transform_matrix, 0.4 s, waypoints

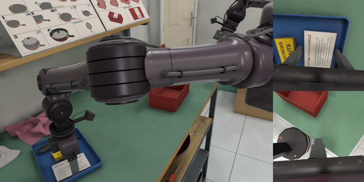R 426 -297 177, 21 39 -90, 80 -60 -8, 0. L 467 506 16, 0 0 -100, -98 21 0, 83. Base. Camera -52 694 512, 65 -61 -44, -70 -71 -5
right matrix: 0.567 0.797 0.209 0.426 0.698 -0.599 0.391 -0.297 0.437 -0.076 -0.896 0.177; gripper: 0.000
left matrix: -0.212 -0.977 0.000 0.467 -0.977 0.212 -0.001 0.506 0.001 0.000 -1.000 0.016; gripper: 0.083
base: 0.000 0.000 0.000

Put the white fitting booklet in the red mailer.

right matrix: 0.568 0.797 0.207 0.427 0.698 -0.599 0.391 -0.297 0.436 -0.077 -0.897 0.177; gripper: 0.001
left matrix: -0.213 -0.977 -0.002 0.467 -0.977 0.213 0.000 0.505 0.001 0.002 -1.000 0.013; gripper: 0.078
